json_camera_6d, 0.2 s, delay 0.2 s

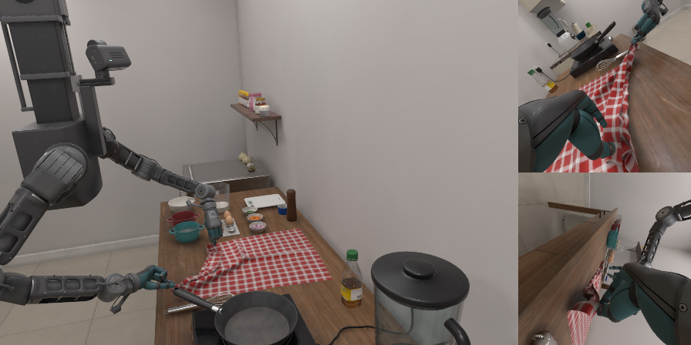R -313 398 1316, 90 30 30, -19 -35 92, 0, tips 15 39 125, 17 52 126, 6 45 63, -10 44 56. L -204 303 1623, 5 95 30, -41 -26 87, 17, tips 14 -24 124, 15 -69 126, 6 -43 74, -10 -40 66. Base. Camera 827, -5 -95 -30
{"right": {"position": [-0.313, 0.398, 1.316], "rotation": [-0.386, 0.884, 0.263, -0.188, -0.355, 0.916], "gripper": 0.000, "thumb": [0.015, 0.039, 0.125], "index": [0.017, 0.052, 0.126], "middle": [0.006, 0.045, 0.063], "ring": [-0.010, 0.044, 0.056]}, "left": {"position": [-0.204, 0.303, 1.623], "rotation": [-0.910, 0.166, -0.379, -0.411, -0.256, 0.875], "gripper": 0.017, "thumb": [0.014, -0.024, 0.124], "index": [0.015, -0.069, 0.126], "middle": [0.006, -0.043, 0.074], "ring": [-0.010, -0.040, 0.066]}, "base": [0.000, 0.000, 0.000]}

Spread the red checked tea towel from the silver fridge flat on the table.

{"right": {"position": [-0.313, 0.398, 1.316], "rotation": [-0.386, 0.884, 0.263, -0.188, -0.354, 0.916], "gripper": 0.000, "thumb": [0.020, 0.076, 0.105], "index": [0.025, 0.014, 0.103], "middle": [0.006, 0.045, 0.063], "ring": [-0.010, 0.044, 0.056]}, "left": {"position": [-0.203, 0.303, 1.621], "rotation": [-0.990, 0.087, -0.113, -0.134, -0.293, 0.947], "gripper": 0.017, "thumb": [0.014, -0.024, 0.124], "index": [0.015, -0.069, 0.126], "middle": [0.006, -0.043, 0.074], "ring": [-0.010, -0.040, 0.067]}, "base": [0.000, 0.000, 0.000]}
